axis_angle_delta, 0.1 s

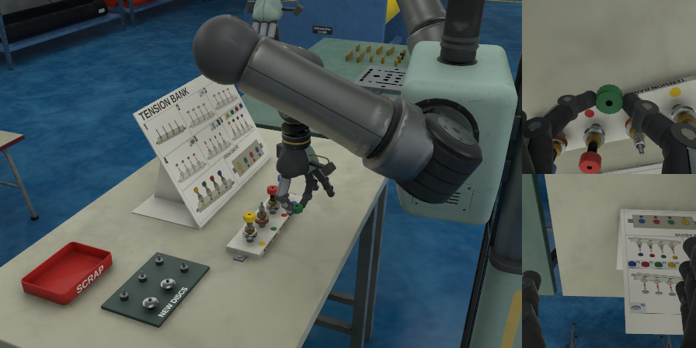R 528 -400 304, 0 0 -100, 0 100 0, 126, tips 0 -75 145, 23 74 147, 0 74 147, -23 74 147. L 339 9 82, -2 -3 -100, 48 88 -3, 21, tips 0 21 145, 23 -88 140, 0 -18 147, -23 -87 141. Base. Camera 89 1028 701, 27 -84 -46, -95 -30 -1

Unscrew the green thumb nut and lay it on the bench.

right position: 0.0 0.0 0.0; rotation: -0.82 -0.57 0.01 0.1
left position: 0.1 0.0 -3.3; rotation: 0.18 -0.88 0.43 0.2; gripper: 0.7; thumb: 0.0 -0.5 -0.1; index: 0.0 0.0 0.0; middle: 0.0 0.7 -0.2; ring: 0.0 0.0 0.0
base: 0.0 0.0 0.0
